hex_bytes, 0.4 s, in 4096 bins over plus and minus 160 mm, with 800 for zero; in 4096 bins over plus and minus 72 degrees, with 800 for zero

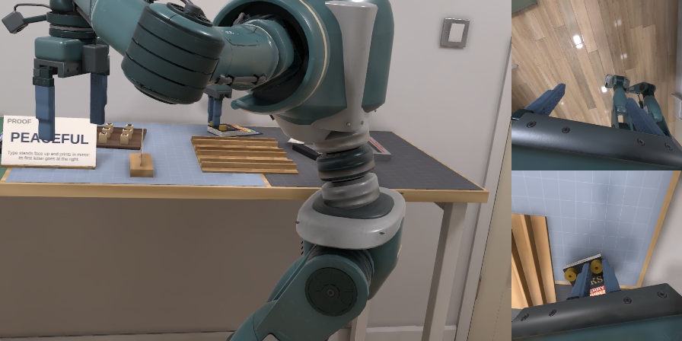R -87 407 1833, 0 100 -1, -48 1 88, 21. L -240 220 900, 0 100 0, 34 0 94, 110. Base. Camera 1264, 2 29 96, 100 -8 0

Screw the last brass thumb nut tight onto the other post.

7FF7FF8077FD803D4EFF0800800800800800800000800800800
